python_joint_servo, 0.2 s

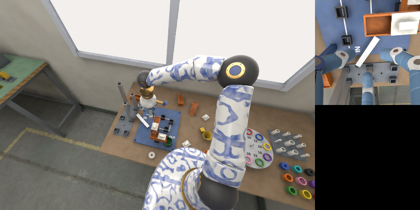R joints 3 47 65 108 -50 61 -62, 376 304 187, 0 -2 -100, -83 56 -1, 43, tips 0 -30 146, 25 15 146, -26 15 147. Torso joints 581. Base. Camera 9 168 814, 55 13 -82, 24 -97 0
arm.servo_j([0.046, 0.821, 1.136, 1.878, -0.873, 1.065, -1.083])
arm.gripper.move(0.043)
arm.move_thumb(0.000, -0.030, 0.146)
arm.move_index(0.025, 0.015, 0.146)
arm.move_middle(-0.026, 0.015, 0.147)
torso.move(0.581)
base.move(0.000, 0.000, 0.000)

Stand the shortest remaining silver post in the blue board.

arm.servo_j([0.004, 0.882, 1.133, 1.837, -0.928, 1.085, -1.201])
